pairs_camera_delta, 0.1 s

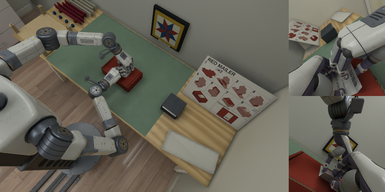R -156 -148 1069, 39 -18 90, 51 -77 -38, 13, tips 16 32 124, 21 59 125, 4 61 125, -12 60 121, -27 61 110. L -126 -174 1098, -4 39 92, -84 -51 18, 36, tips 15 -21 124, 21 -72 125, 4 -72 125, -12 -73 122, -28 -75 110. Base. Camera 1837, 5 -39 -92

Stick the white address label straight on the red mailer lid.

R: position x=-1 y=+0 z=-1 rotation rx=-7.8 ry=-5.8 rz=+2.0 grip=+2 thumb thumb_x=-2 thumb_y=-2 thumb_z=-1 index index_x=+0 index_y=+0 index_z=+0 middle middle_x=+0 middle_y=+0 middle_z=+0 ring ring_x=+0 ring_y=+2 ring_z=+0 little little_x=+0 little_y=+2 little_z=+0 | L: position x=-1 y=+3 z=+8 rotation rx=-0.1 ry=-0.1 rz=+0.0 grip=-17 thumb thumb_x=+1 thumb_y=-7 thumb_z=-1 index index_x=+0 index_y=+3 index_z=+0 middle middle_x=+0 middle_y=+1 middle_z=+0 ring ring_x=+0 ring_y=+0 ring_z=+0 little little_x=+0 little_y=+0 little_z=+0 | base forward=+0 left=+0 turn_left=+0.0
